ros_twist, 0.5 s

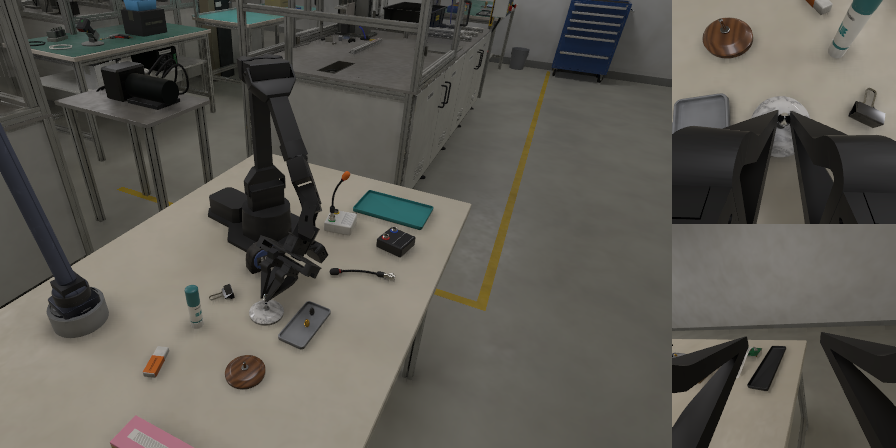R 281 -555 271, 88 47 -9, 46 -88 -10, 66. L 272 255 45, -4 -63 -77, -100 7 0, 11. Camera 771 -227 667, -48 69 -54, 80 60 5

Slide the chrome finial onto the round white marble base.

right_twist: {linear: {x: 0.000, y: 0.000, z: 0.000}, angular: {x: 0.00, y: 0.00, z: 0.00}}
right_gripper: {position: 0.066}
left_twist: {linear: {x: 0.002, y: -0.001, z: -0.009}, angular: {x: 0.00, y: -0.01, z: -0.02}}
left_gripper: {position: 0.006}
